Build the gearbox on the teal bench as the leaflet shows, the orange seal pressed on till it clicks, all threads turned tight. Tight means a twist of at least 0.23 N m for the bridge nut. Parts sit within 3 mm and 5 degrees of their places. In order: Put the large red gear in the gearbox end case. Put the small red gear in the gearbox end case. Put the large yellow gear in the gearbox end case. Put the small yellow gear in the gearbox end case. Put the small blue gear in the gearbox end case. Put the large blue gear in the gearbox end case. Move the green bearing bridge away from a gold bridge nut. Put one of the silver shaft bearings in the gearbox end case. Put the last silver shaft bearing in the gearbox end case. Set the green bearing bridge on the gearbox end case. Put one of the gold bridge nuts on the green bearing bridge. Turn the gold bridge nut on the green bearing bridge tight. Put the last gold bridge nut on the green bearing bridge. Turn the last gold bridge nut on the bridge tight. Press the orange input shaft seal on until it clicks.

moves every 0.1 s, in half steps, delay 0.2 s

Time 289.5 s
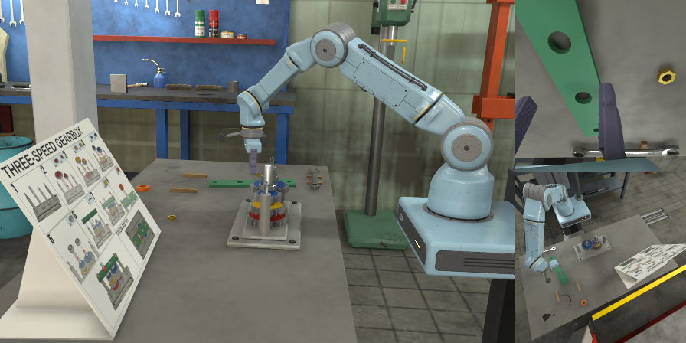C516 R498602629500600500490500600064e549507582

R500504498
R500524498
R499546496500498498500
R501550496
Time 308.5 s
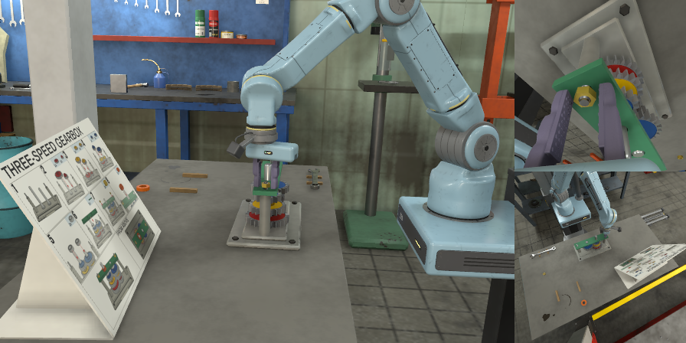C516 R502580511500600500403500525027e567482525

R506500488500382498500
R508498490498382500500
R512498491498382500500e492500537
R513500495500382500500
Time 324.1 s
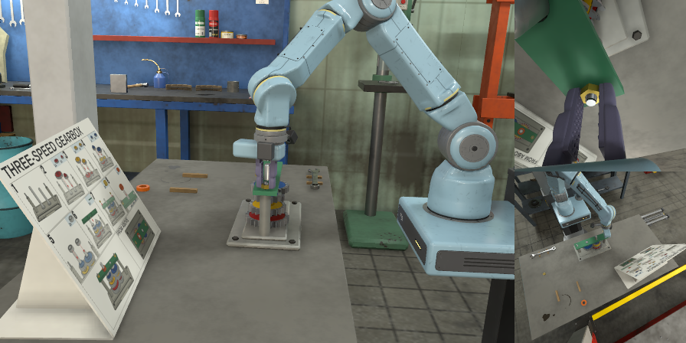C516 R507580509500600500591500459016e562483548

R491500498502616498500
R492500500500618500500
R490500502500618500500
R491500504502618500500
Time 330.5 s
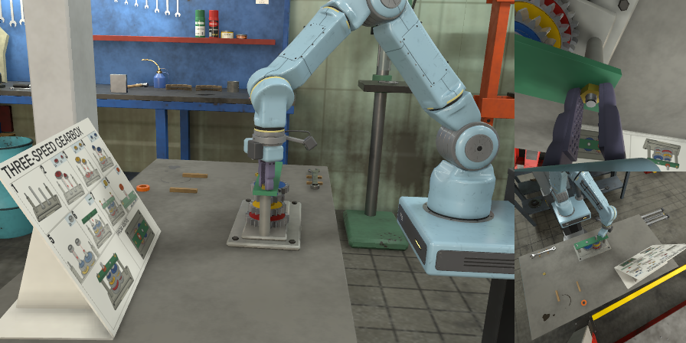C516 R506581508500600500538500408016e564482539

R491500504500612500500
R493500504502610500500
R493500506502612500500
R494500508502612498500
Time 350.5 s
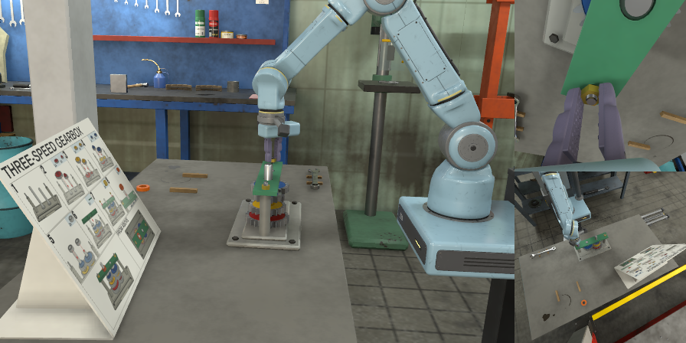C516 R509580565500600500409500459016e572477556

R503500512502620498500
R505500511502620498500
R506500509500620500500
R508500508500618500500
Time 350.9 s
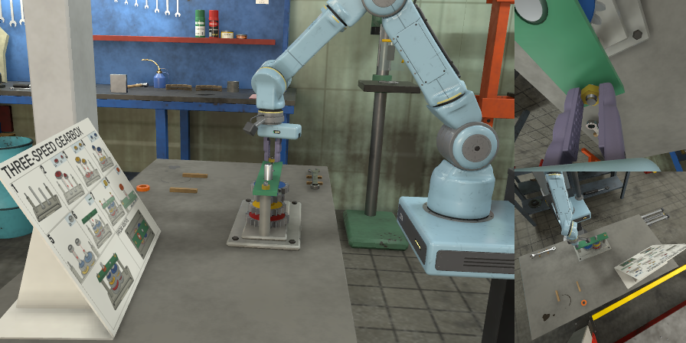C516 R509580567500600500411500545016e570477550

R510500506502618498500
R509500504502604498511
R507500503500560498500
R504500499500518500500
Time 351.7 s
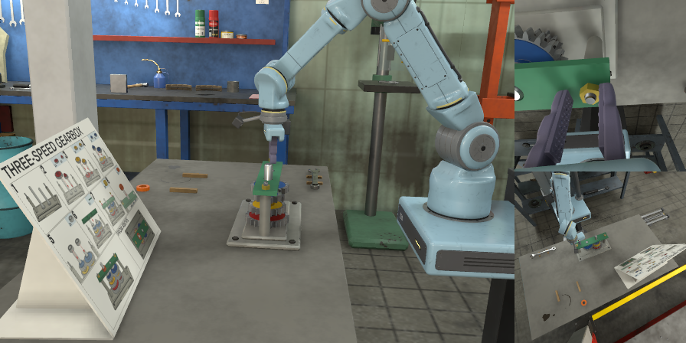C516 R511580569500600500493500600027e569479539

R488500503500384500500
R490500494500382500500e503498542
R491500488500382500500
R495500487498384500500
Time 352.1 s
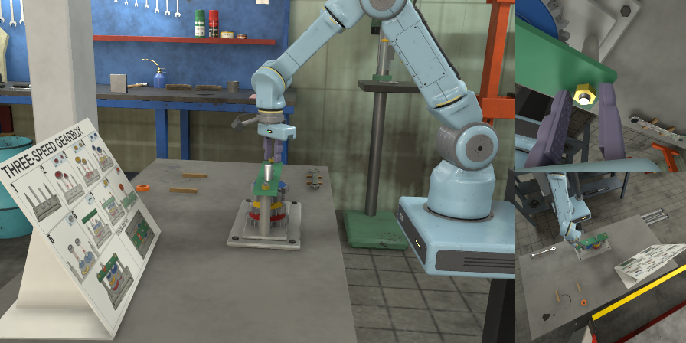C516 R509580569500600500428500569027e569478545

R499500486500382498500
R501500487500382500500
R503500487500382500500
R506500488500382500500
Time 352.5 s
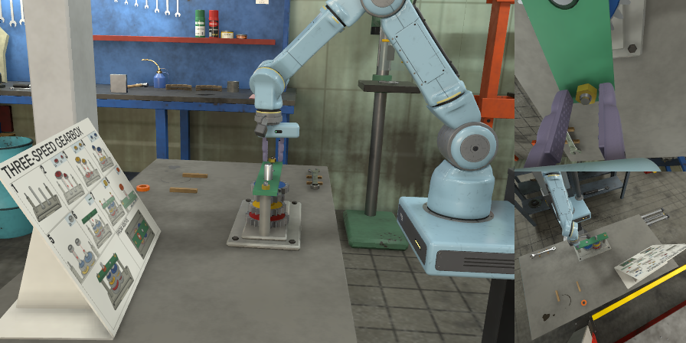C516 R508580566500600500401500488027e570478552

R508500490500382500500
R511500493498382500500
R513500495498382500500
R514500497500382500500
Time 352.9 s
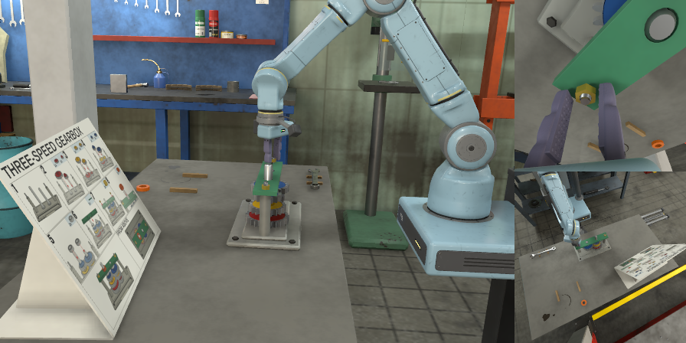C516 R509580564500600500446500416027e572477558

R514500499500386500500
R513500503500386500500e513500540
R512500508498388500500
R510500508498388500500
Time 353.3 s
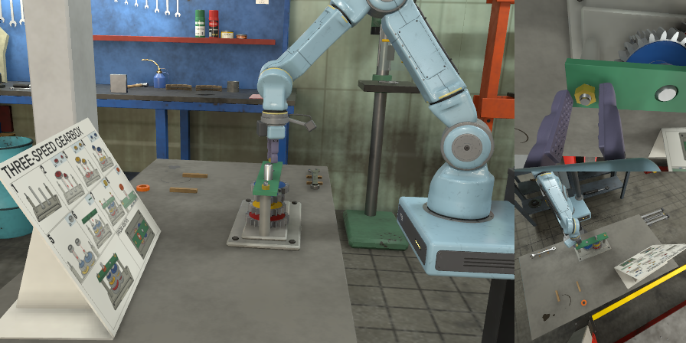C516 R512580563500600500531500405027e574476565

R508500508500388500500
R507500511500388500500
R503500514498390500500
R501500514498390500500
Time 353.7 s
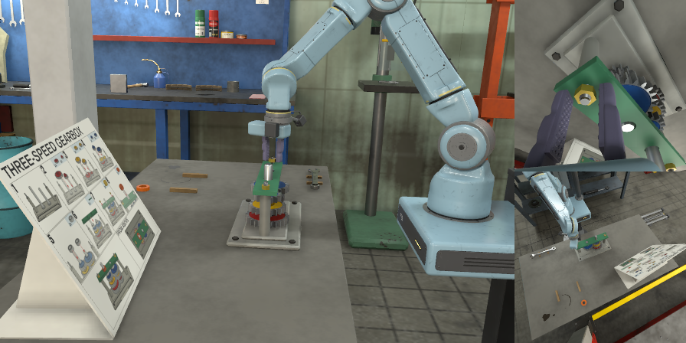C516 R514580565500600500592500460027e576477573

R496500511500392500500
R494502508500394500500
R494500508498416500500
R497500505498460500500
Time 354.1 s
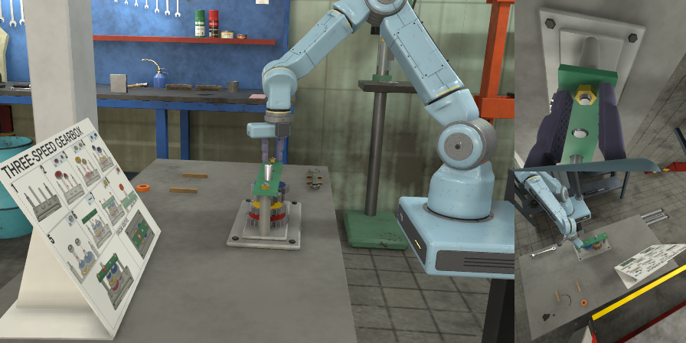C516 R514580568501600501592499539027e577480581

R498500500500490500500
hold
hold
R497500497500508500481
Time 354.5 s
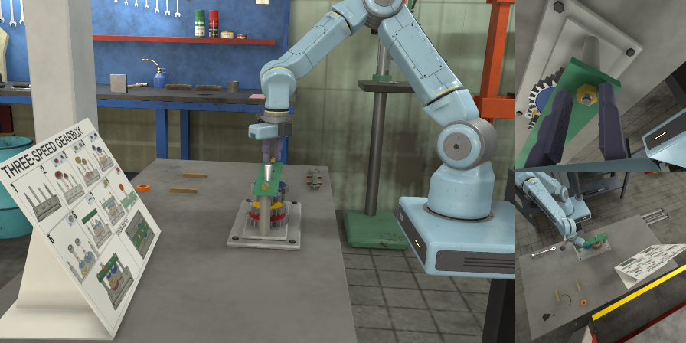C516 R513580568500600500577500564027e577481585

R496500493500522500500
R498500492500558500500
R500500492500592500500
R500500492500608500500
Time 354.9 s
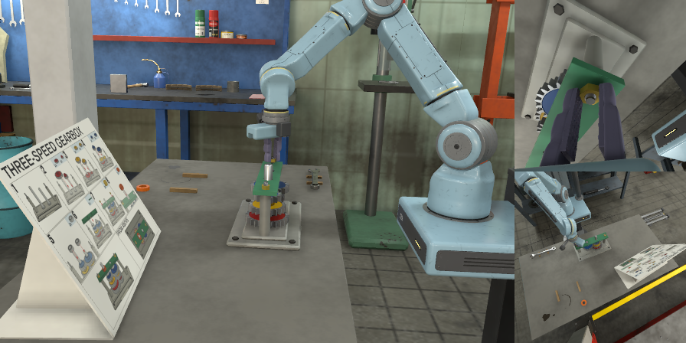C516 R513580568500600500585500553017e577481584

R498500490500612500500e497488468
R496500493502610500500e497492468
R496500493502610500500e494492466
R494500493502610500500
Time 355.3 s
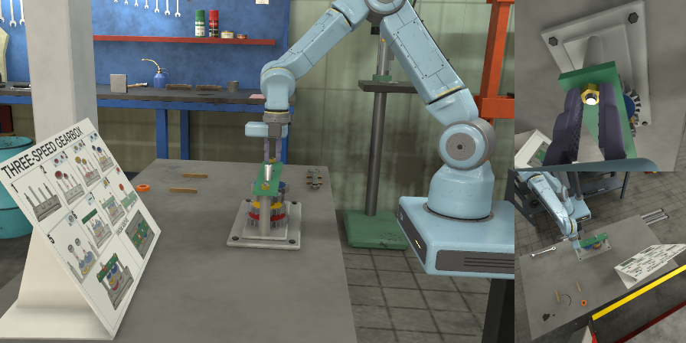C516 R513580566500600500597500476016e576479577

R492500494500612500500
R493500495500614500500
R491500498502612500500
R492500500500614500500
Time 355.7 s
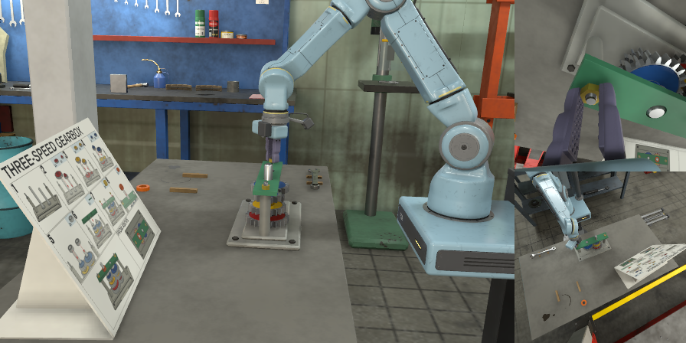C516 R512580565500600500546500411016e575477570

R492500500500616500500
R492500502500618498500
R493500504500616498500
R495500505500616498500
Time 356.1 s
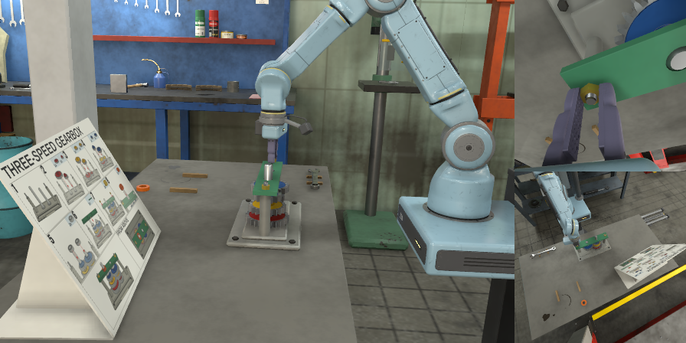C516 R510580565500600500463500407016e573476562

R495500507500618500500
R497500507502618498500
R499500506500616498500
R501500506500616500500e496502474
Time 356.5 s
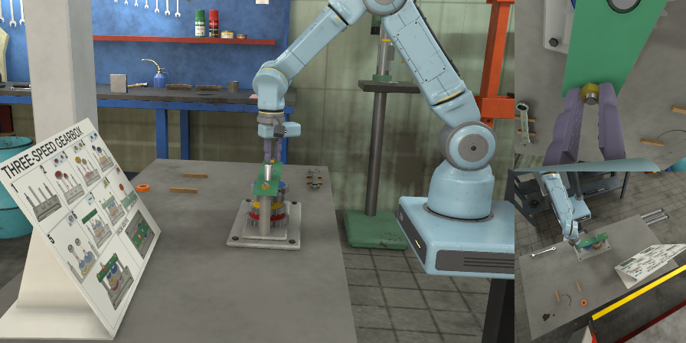C516 R509580566500600500405500470016e571477555

R501500506500616500500
R503500505500616498500
R505500505500618498500
R507500503500616500500
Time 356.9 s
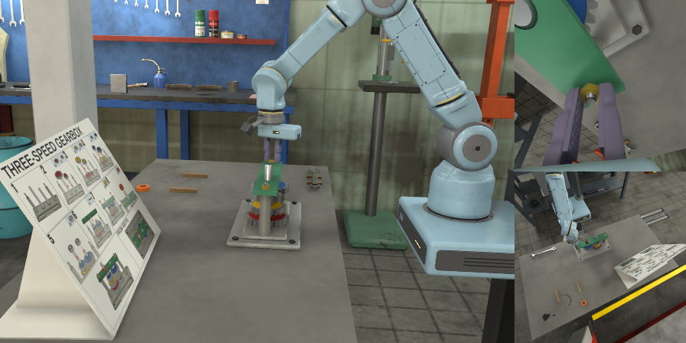C516 R509580568500600500416500554016e570477549

R506500501500614500511
R504500499500586500500
R502500498500538500500
R502500498
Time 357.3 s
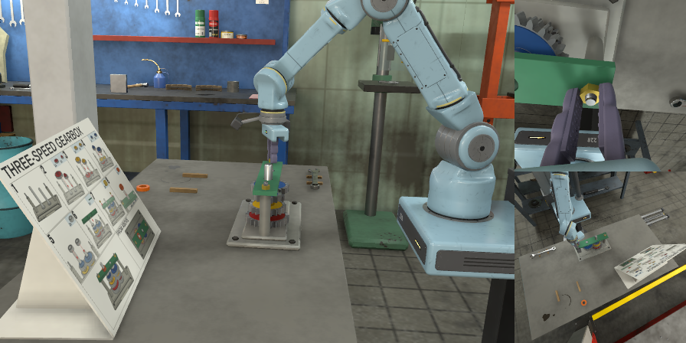C516 R511580569500600500484500599021e569478541

hold
R498500498500468498500
R493500504500420498500
R488500503498390500500
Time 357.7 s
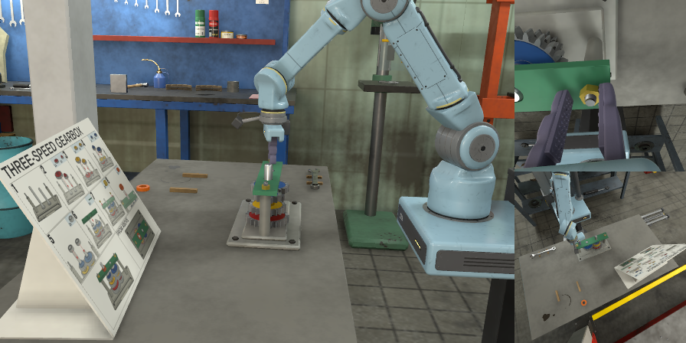C516 R511580569500600500491500600027e568479539

R489500498498384500500e504496546
R490500492500384500500
R491500490500382502500
R495500487500380500500
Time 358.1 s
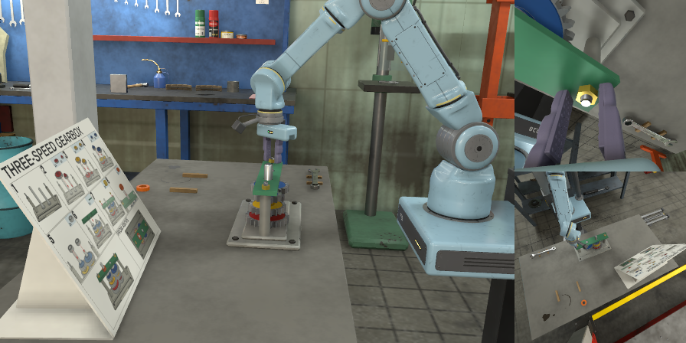C516 R509580568500600500423500564027e569478546

R501500485500380500500
R503500485500382500500
R506500488500384500500
R506500490500384500500
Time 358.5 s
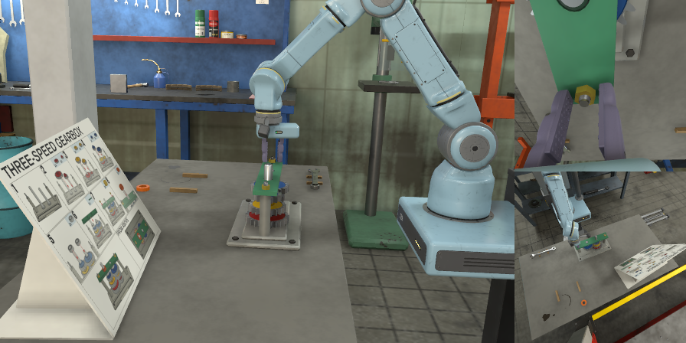C516 R508580566500600500402500480027e570478553

R508500492498384500500
R510498491498382500500
R513500495500382500500
R514500499500384500500e512498536
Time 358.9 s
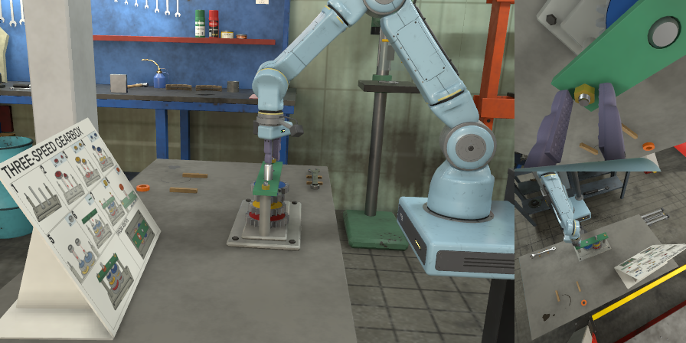C516 R509580564500600500453500412027e572477559

R513500501500384500500e513500540
R513500505500384500500
R512500506500386500500
R510500508498388500500
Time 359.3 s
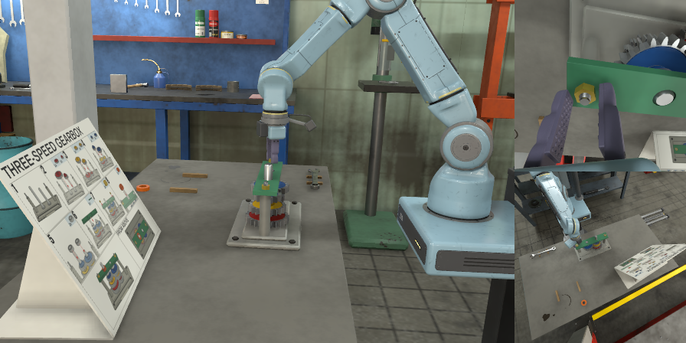C516 R512580563500600500539500408027e574477567

R507500511498390500500
R505500513500390500500
R503500512500392500500
R500500510498394500500
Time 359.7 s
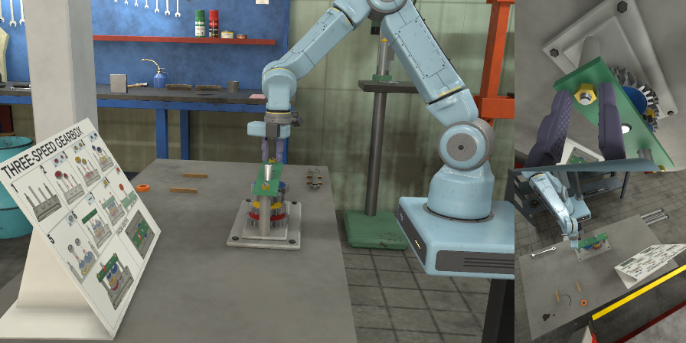C516 R514580565500600500595500468027e576478574

R496500511498396500500
R492502510500402500500
R495500505500438500500
R498500500
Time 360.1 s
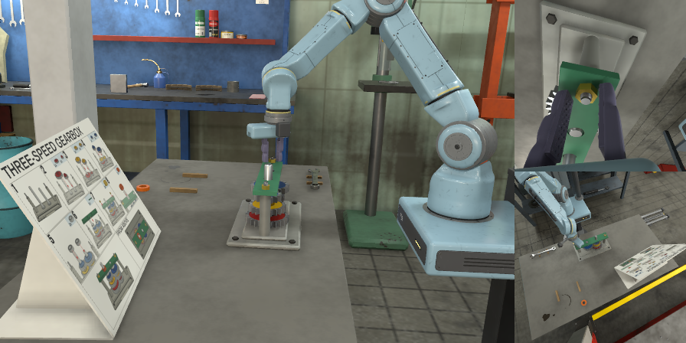C516 R514580568500600500589500546027e577480582

hold
hold
R496500501500492500481
R496500499
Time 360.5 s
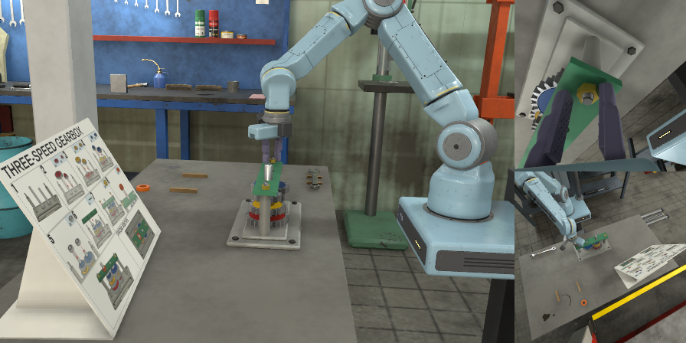C516 R513580568500600500579500561027e577482585

R497500497500534500500
R501500494500582500500
R500500492500604500500e498488472
R500500492500608500500
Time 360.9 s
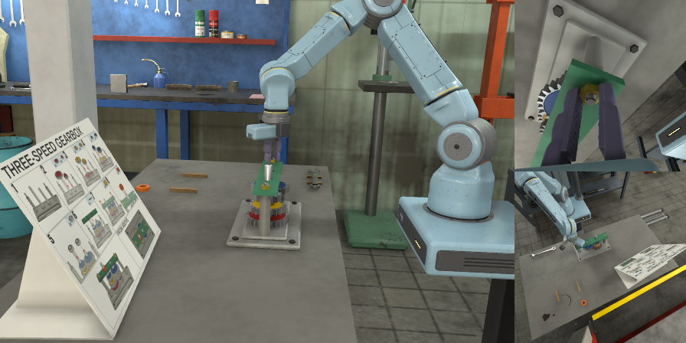C516 R513580568500600500588500548017e576481584

R498500492500610500500
R496500493502610500500
R494500493502614500500
R492500494502614500500
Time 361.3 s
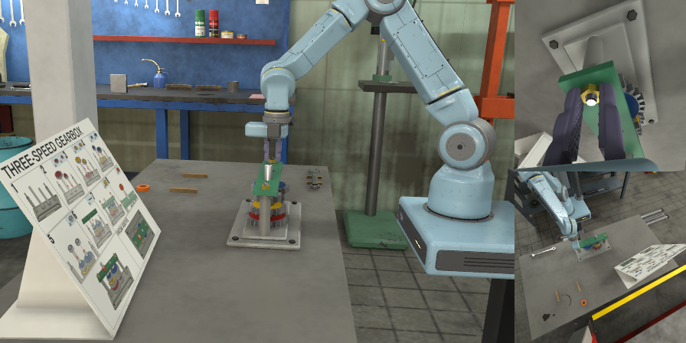C516 R513580566500600499595500469016e576479577

R493500495500614500500
R491502498500614500500
R491502498502612500500
R490502500502616500500
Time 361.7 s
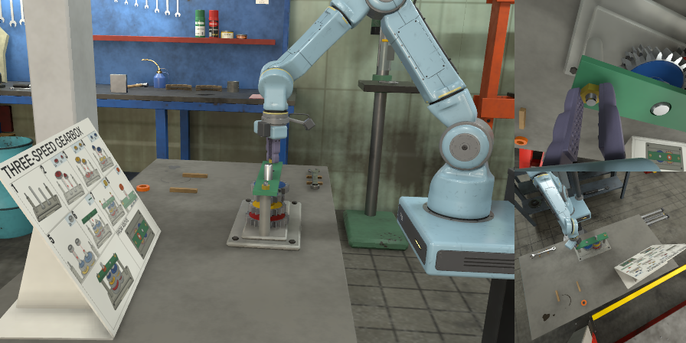C516 R512580565500600499539499408016e575477569

R490502502502618500500
R491502504500620500500e490502474
R493502506500620500500e490502476
R494502508500620498500
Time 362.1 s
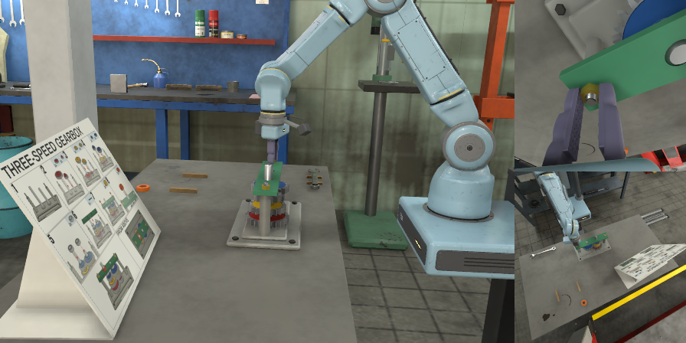C516 R510580565500600500454500411016e573477561

R496502509500618498500
R498502509502618498500
R500502510502618498500
R502502510500618500500
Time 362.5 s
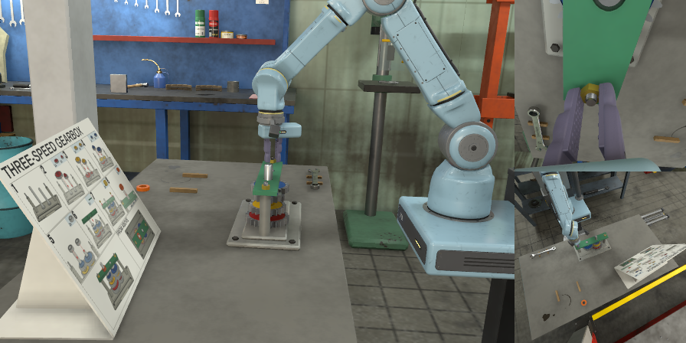C516 R509580566500600500402500481016e571477555

R504502507500618500500
R506502507500620498500
R508502506500620498500
R507502505500620498500e495506468
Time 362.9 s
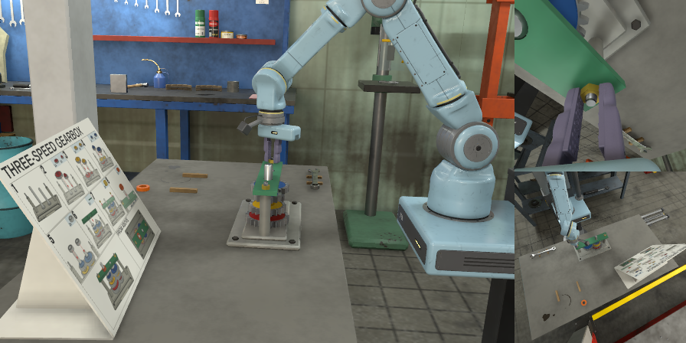C516 R509580568499600500424500565016e570477548

R507502503502600498511
R504500501500552498500
R502500500500516500500
hold
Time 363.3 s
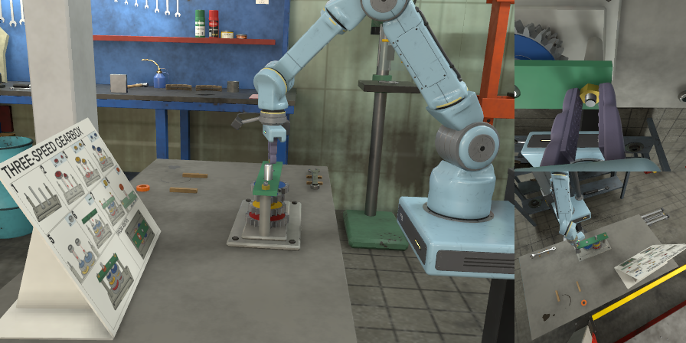C516 R511580569500600500491500600022e568479540

R498500498500480500500
R493500504500436500500
R487500505500398500500
R488500501498384500500
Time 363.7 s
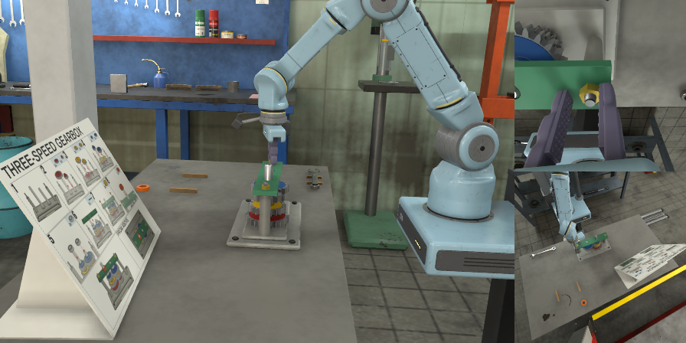C516 R511580569500600500482500598027e568479540

R490500492498382500500
R491500490500382500500
R495500487500382500500
R499500486500384500500
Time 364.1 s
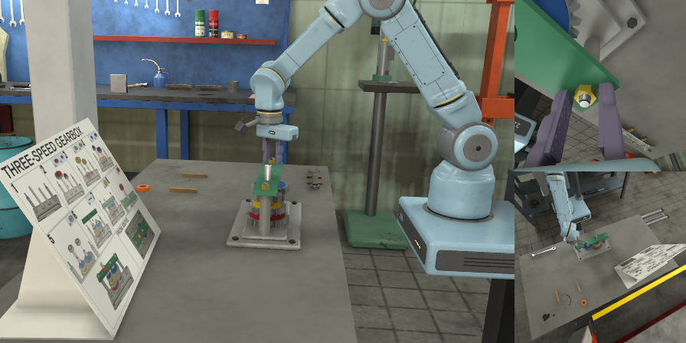C516 R508580568500600500413500549027e569478548

R501500487500382500500
R503500487500384500500
R508500488498382500500e510496537
R510500490498382500500e513496538
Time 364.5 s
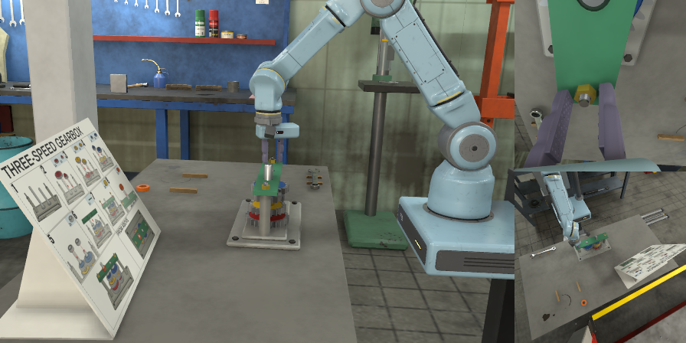C516 R508580565500600500407500464027e570478554

R511500493500382502500e512498534
R513500495500380502500
R514500499500382500500
R513500501500386500500
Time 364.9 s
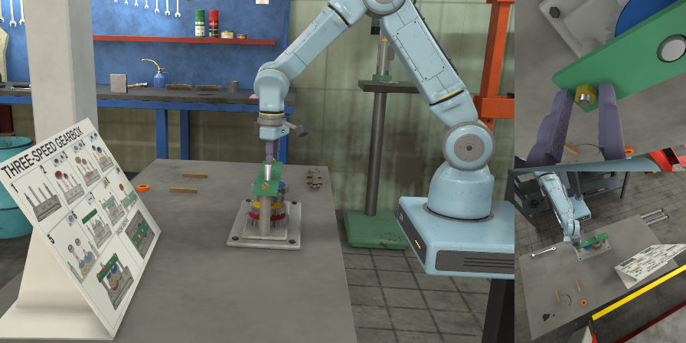C516 R510581563500600500469500405027e572477562

R513500501500388500500
R512500506500388500500
R509500510500386500500
R507500511498386500500
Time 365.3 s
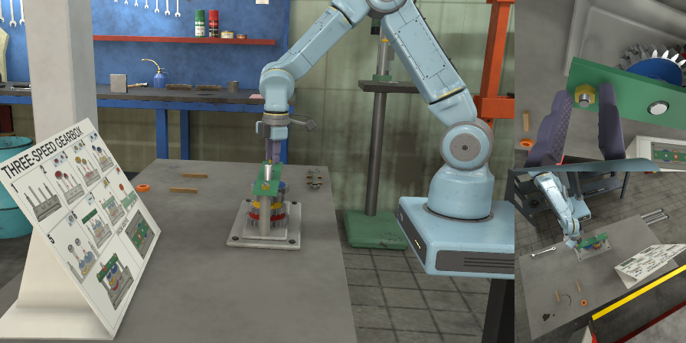C516 R513580564500600500552500415027e575477568

R507500511498388500500
R505500511500392500500
R501500512500394500500
R496500511498392500500
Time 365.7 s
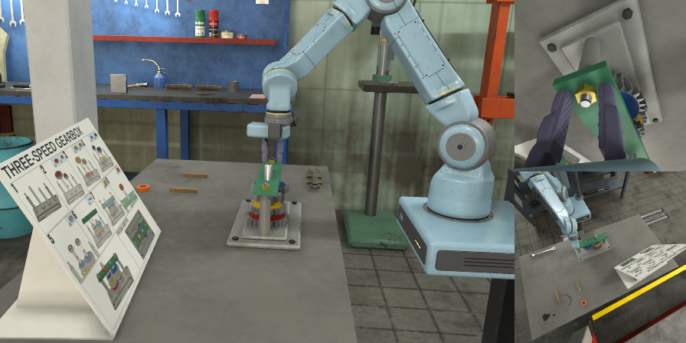C516 R514580566500600500598500483027e576478576

R494502510498392500500
R493500506500422500500e499516533
R497500503500464500500
hold
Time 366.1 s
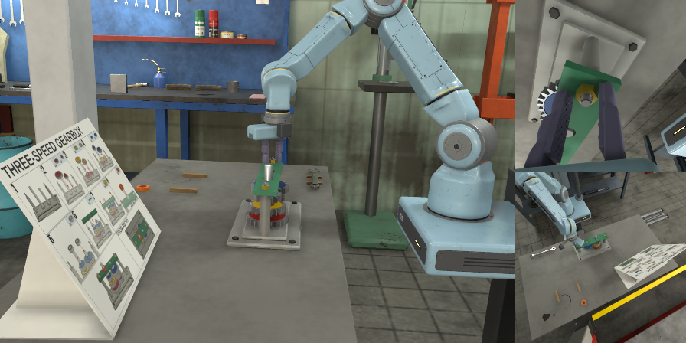C516 R514581568500600500582500557027e577481584

hold
R500500500500500500481
R498500498500502500500
R495500497500512500500
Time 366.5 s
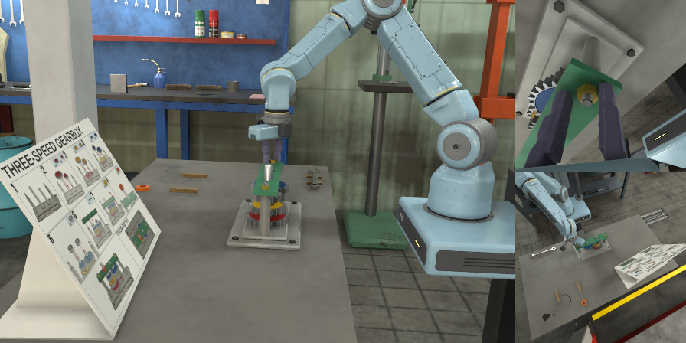C516 R513580568500600500577500564027e577482587

R499500496500548500500
R501500494500588500500
R501500494502608500500
R501500494502612500500
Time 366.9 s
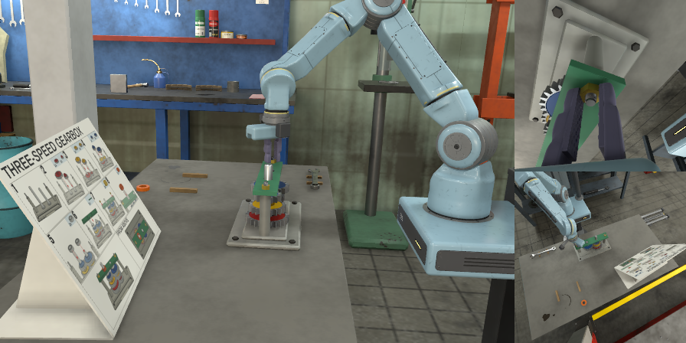C516 R513580567500600500590500544016e576482585

R499500494502612500500
R497500495502612500500
R495500495500610500500
R495500495500610498500
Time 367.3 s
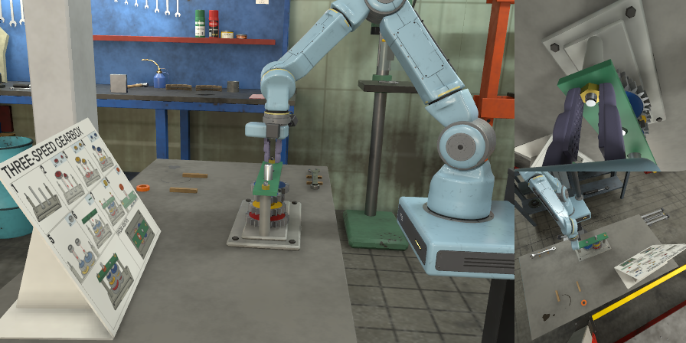C516 R513580566500600500593500462016e576479576

R493500497502612498500
R494500499502610498500
R492500500502610500500e492498475
R492500502502610500500e492500475
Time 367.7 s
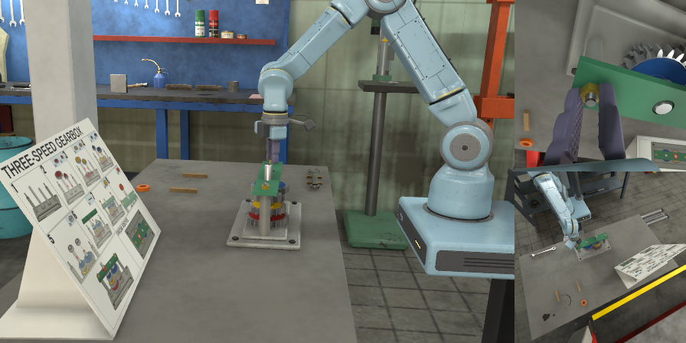C516 R512580565500600500535500406016e574477568

R493500504500612500500
R493500506500610500500
R495500505502612498500
R495500507502610498500
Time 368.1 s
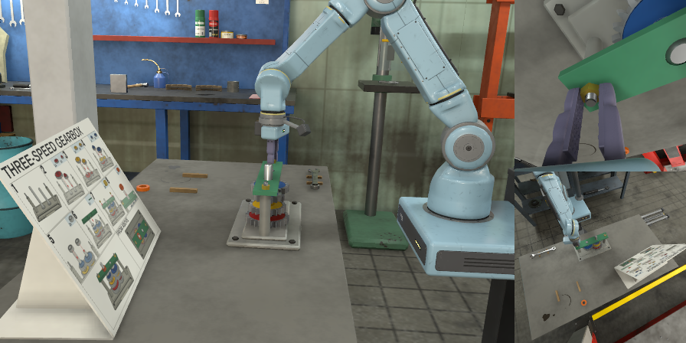C516 R510581565500600500454500411016e573477563

R497500507500610500500
R500500508500610500500
R502500508500610498500
R504500507500608498500
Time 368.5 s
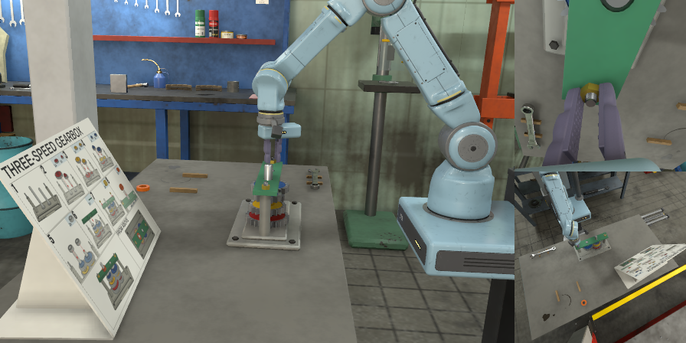C516 R509581566500600500403500474016e571477556

R503500505502592498500
R505500503502574498500
R505500503500554500500
R504500501500540500500
